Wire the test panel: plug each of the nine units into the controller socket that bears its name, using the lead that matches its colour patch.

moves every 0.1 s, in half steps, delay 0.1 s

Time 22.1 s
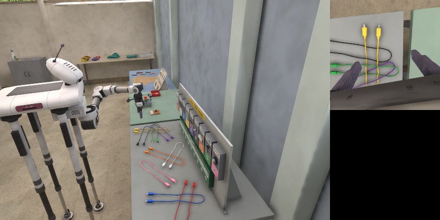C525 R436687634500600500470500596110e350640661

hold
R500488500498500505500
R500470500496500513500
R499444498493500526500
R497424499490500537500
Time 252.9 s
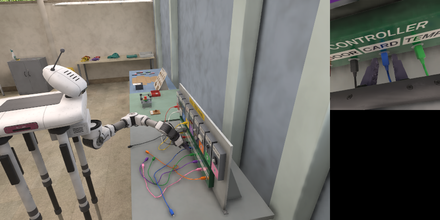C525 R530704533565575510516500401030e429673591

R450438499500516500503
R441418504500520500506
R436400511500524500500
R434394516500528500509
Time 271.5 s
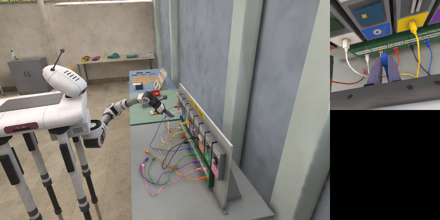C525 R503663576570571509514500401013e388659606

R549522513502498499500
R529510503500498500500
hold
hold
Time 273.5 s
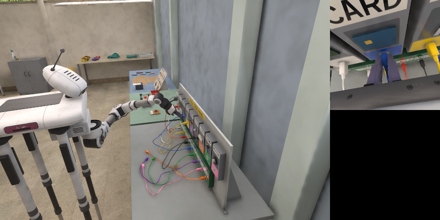C525 R522668581571570512516500401013e401660603

hold
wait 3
R496500500
hold
hold
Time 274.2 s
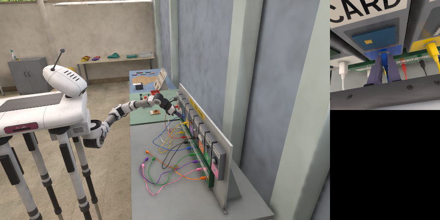C525 R522668581571569512516500401013e401661603

R496500500501500502517
hold
hold
hold
hold
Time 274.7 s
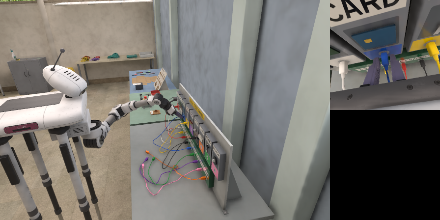C525 R522668581571569512516500401029e401661603

hold
R492490497
R478476496500498500500
R455464483500494500505
R433462463498494501500
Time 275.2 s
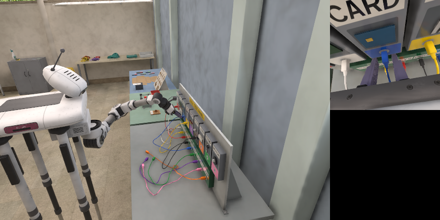C525 R520666581571569512516500401030e399659604

R421470440498490501510
R421488417500482500500
R421502401500470500504
R421504397498460501500
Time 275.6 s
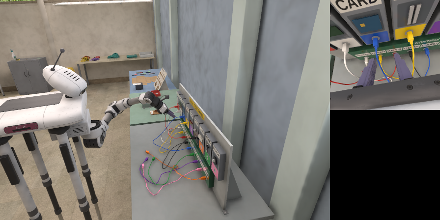C525 R507660572570569516522500403040e393653604

R422504398499454503500e551424469
R422506398499450503500
R424516398499446503500
R423532400498442501500
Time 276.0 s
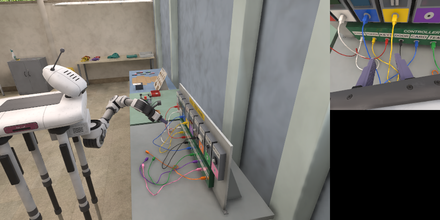C525 R489661549561570537552500415042e401639599

R430556408500442500500
R439580421500444500500
R451598436499450503500
R460610449499454503500
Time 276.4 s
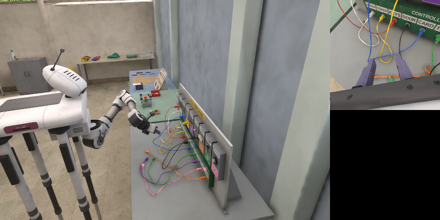C525 R475672530542570558581499442042e422625582

R469612462498460501500
R476608472498468501500
R485592483498476501500e545516461
R493568495498486501500e523500470
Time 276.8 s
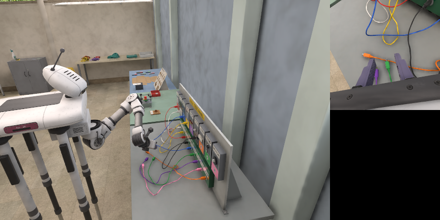C525 R469694522524570567594500467042e440629569

R498540501e509498486
R500518500497498499500
R500506500
hold
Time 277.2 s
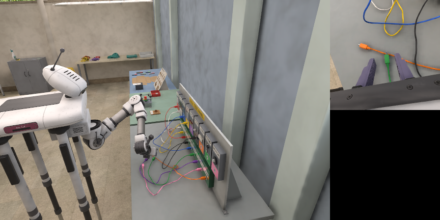C525 R467704522519570568596500473042e444630565

hold
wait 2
R503500501
hold
hold
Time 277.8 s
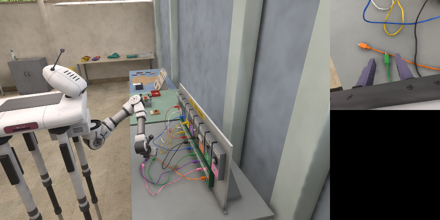C525 R468704522519571568596500473042e444630565

hold
R499520507500504500483
R499542516500506500500
R499554521500506500500
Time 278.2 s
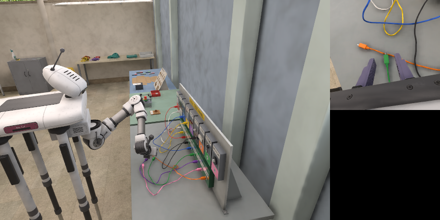C525 R468705522520571568596500472042e444630566

R500552518500506500500
R502546512
R502538508
R502522504
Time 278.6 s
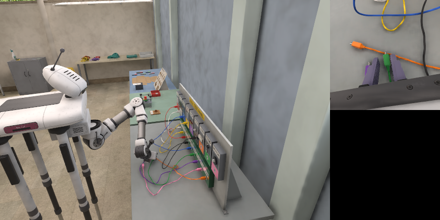C525 R468715525522571567595500469025e445635568

hold
hold
R500506500500500500475
hold
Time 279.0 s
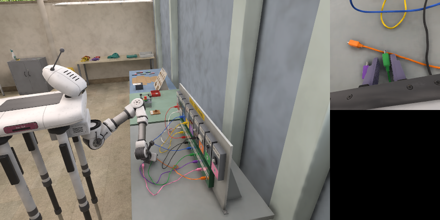C525 R468718526522570567595500469025e446637567

hold
hold
hold
hold
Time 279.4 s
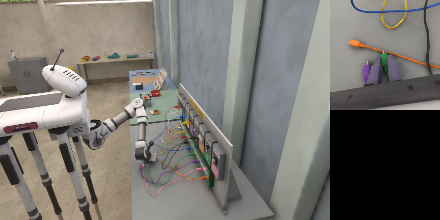C525 R468718526522570568595500469013e446637567

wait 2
R502482495498502501500
R501456488498504501500
R504424482500508500500
R509406479500510500500
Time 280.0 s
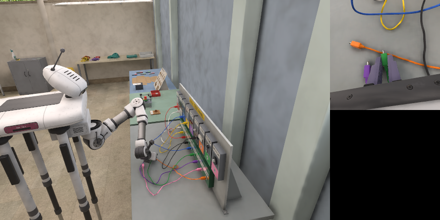C525 R468714525523571567595500468013e445634567

R526394477500514500500
R541386479500520500500
R555380476500524500500e463456503
R561378475500526500500e469464501
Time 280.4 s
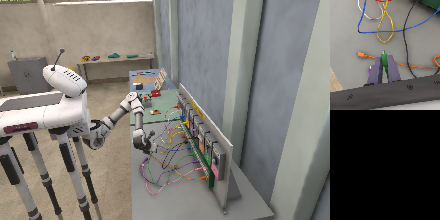C525 R473693521529571564591500458013e438623567

R568380471502528499500e478470496
R572382465501532497500e488476490
R578392450501536497500e505488484
R585404438500540500500e523502475
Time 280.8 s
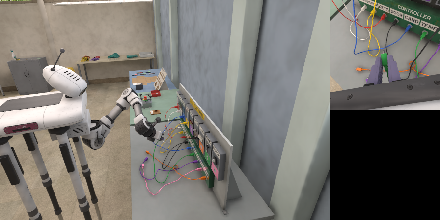C525 R486669515541571557581500441013e433617566

R591426419500546500500e549528468
R594448404499550498500e556532460
R594474390501554497500e560538451
R589492381501554497500e564550446
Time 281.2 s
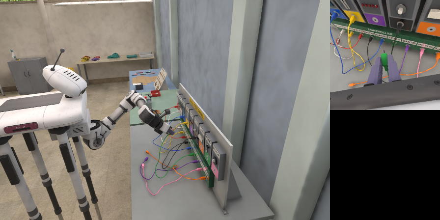C525 R504652499556571541559500419013e441620560

R580510372499552498500e562550441
R566524371499546498500e552538435
R536544375499534498500
R512560390500522500500
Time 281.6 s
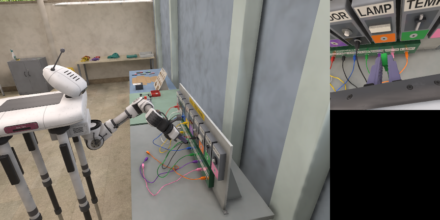C525 R520653475568571520528500404013e453628548

R523566423500512500500
R548560462500506500500
R558546490
R548530502
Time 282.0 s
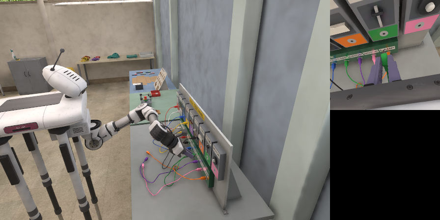C525 R525663459569571513518501402013e459634537

R527514504499502498500
hold
R501500502
hold
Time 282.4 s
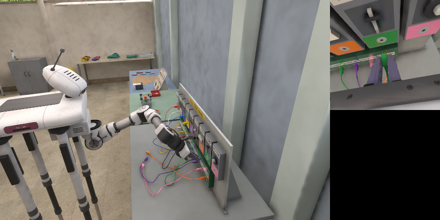C525 R533668459570570512516500401013e460637537

R503500501
R513500502
R526500507500502500500
R528500506
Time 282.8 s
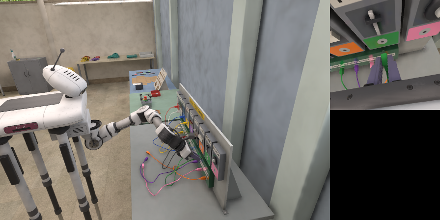C525 R535668459570571511516500401013e461637537

R526500507500502500500
R525500505
R528500506
R527500504
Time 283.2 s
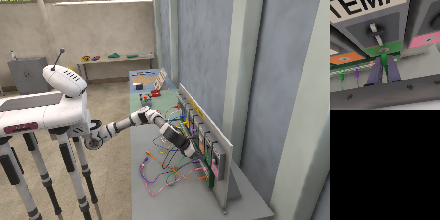C525 R540668460570571510514500401013e461638536

R529500508
R526500507
hold
hold
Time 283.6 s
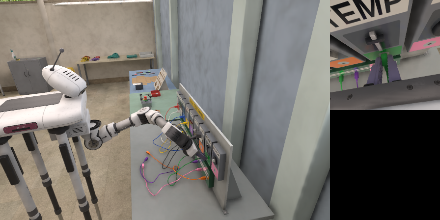C525 R542668460569572510515500401013e462639534

R508500503
R498500501
R496500500
hold
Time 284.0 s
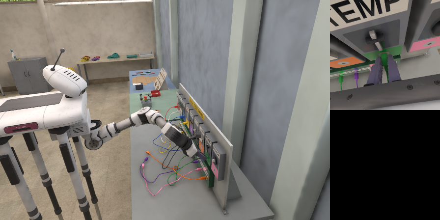C525 R542668460570571510515500401013e461639535

R498498501
hold
R498498501501500502517
hold
hold
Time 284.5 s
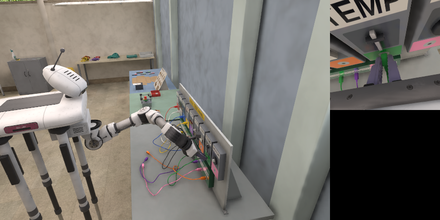C525 R542668461570571510514500401013e461639535

hold
hold
hold
R497498499
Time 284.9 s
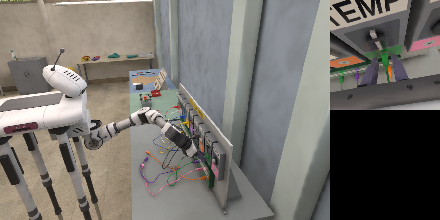C525 R542668461570571511515500401030e461638535

R483484498500506500500
R463468499499516503505
R442460514499530516500
R428466531500540530505
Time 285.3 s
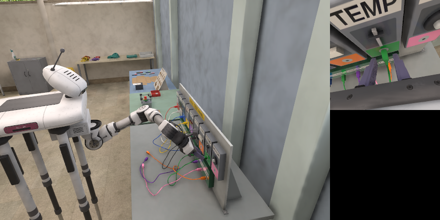C525 R537664460569572505507500400035e460637538

R428482549502546539500
R437498556506550542500
R446506557509558534500
R453504552508564523503e487538557
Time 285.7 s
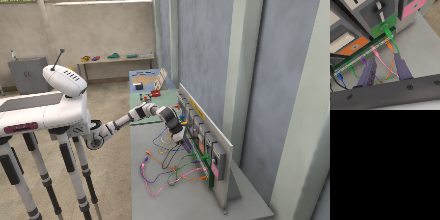C525 R523661470547587488474501403040e455637551

R458504549507566517500
R461504545506566512500
R461504543506566508500
R460502541505568506500
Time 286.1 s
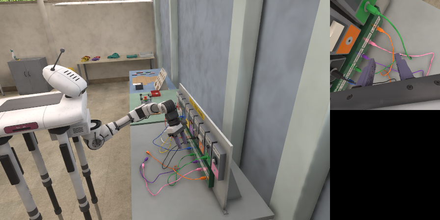C525 R514661479529592474434500425043e452644562

R462502540505568504500
R465502541504568503500
R467500540503568501500e489516522
R466500538503566501500e482498523
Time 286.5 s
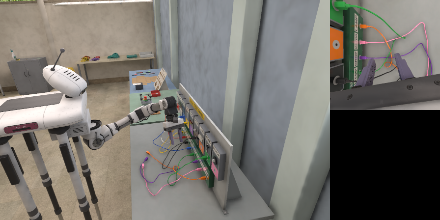C525 R507661488513593467407500464043e450650568

R466500538503566501500e481480519
R466500538503568501500e478474518
R468500537501568502500e473464518
R468500537500568500500e476464515
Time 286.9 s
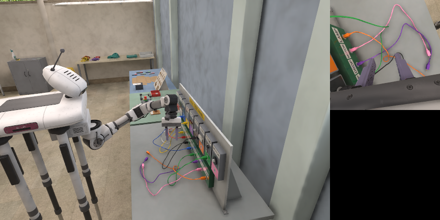C525 R500661495497594466401500511043e446648573

R468500537500568500500e480468510
R468502537500568500500e483472507
R468502539500568500500e487478505
R467504540501568502500e488482504
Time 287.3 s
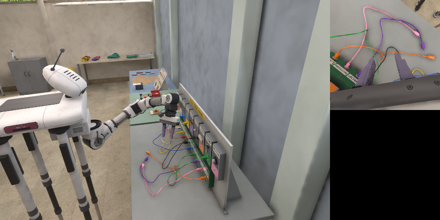C525 R493662503481594471417500555043e441641575

R466506538499568503500e488482504
R467508540499566503500e484476504
R465510541499566503500e487484505
R465512541498568505500e485484506
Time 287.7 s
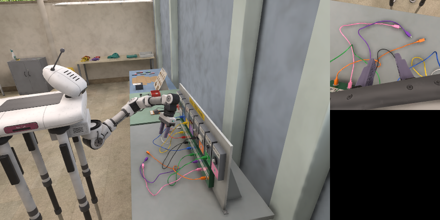C525 R486663511469593483451500587043e438637576

R463516542498568505500e483478507
R464520544499568507500e475464504
R462526544500568509500e471456501
R461534547502566512500e470456500
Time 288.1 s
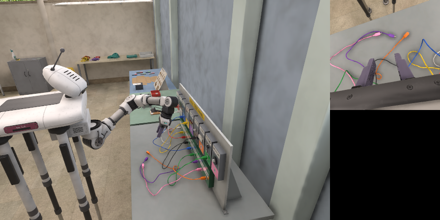C525 R478667520460592499497500600043e434633577

R458548549505564518500e475466500
R455564553508562523500e484480499
R456584554510554528500e498494496
R458602554517546532500e512512498
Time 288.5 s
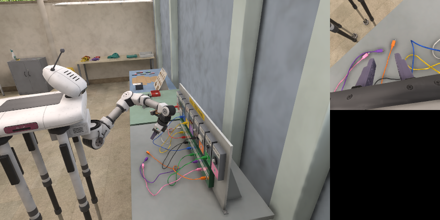C525 R469678530452585522541500591043e430626577

R461606547518538529500e525528496
R468598537516532521500e527538500
R479578525511524512500e522536502
R489558513505516506500e515528503
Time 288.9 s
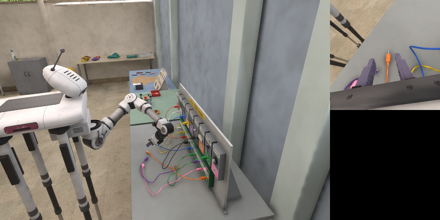C525 R462696538446573541561500579043e433631577

R496532505
hold
R500500500499500498500
hold
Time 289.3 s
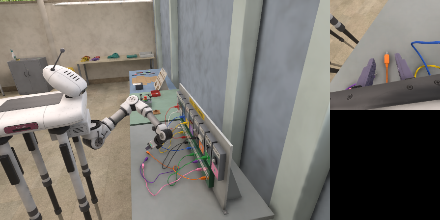C525 R461704540447570547566500575043e435635577

R500502500500500500484
R493520504500500500500
R486540507
R483552511
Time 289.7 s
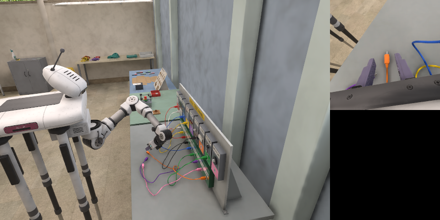C525 R460707540447571547566500575043e435635578

R485552510
R490546507
R493538504
R496522502
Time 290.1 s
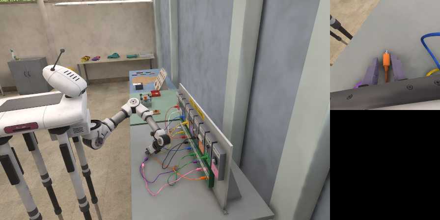C525 R457716542447571547566500575027e436641580

hold
hold
R500506500500500500473
hold
hold
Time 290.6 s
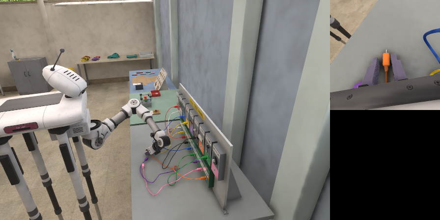C525 R457718542447570547566500575026e436642580

hold
hold
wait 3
R501482497499492498500
R502456490499484498500
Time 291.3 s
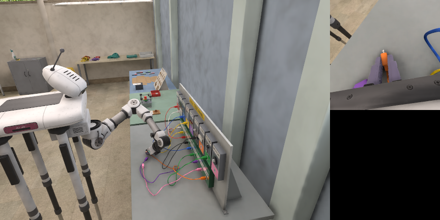C525 R457718542447570547566500575013e436642580

R501424477499470498500e484456495
R502406465500458500500e485448488
R501410459500446500500e483450489
R500424453501438502500e483460493
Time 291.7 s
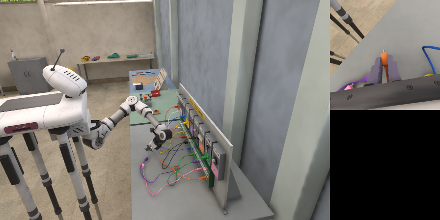C525 R457705538440571536551500586013e433635579

R499438451498432501500e481486507
R499448451498432501500e479502520
R499452451498432501500e475514529
R499452451500434500500e470510529
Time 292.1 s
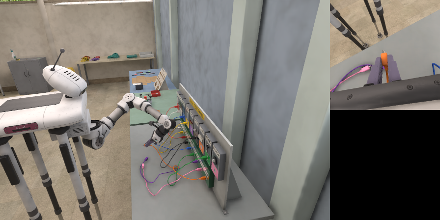C525 R457691528430571506508500600013e429631580

R502452452500434500500e467520533
R506452452498434501500e465524536
R511454452498432501500e464524535
R513456452498432501500e463522533
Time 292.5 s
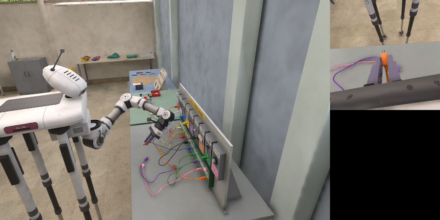C525 R458681518435571473462500593013e423634587

R519456454500432500500e462522531
R522456455500434500500e460514528
R526458455500434500500e460506523
R526458455498434501500e457496518
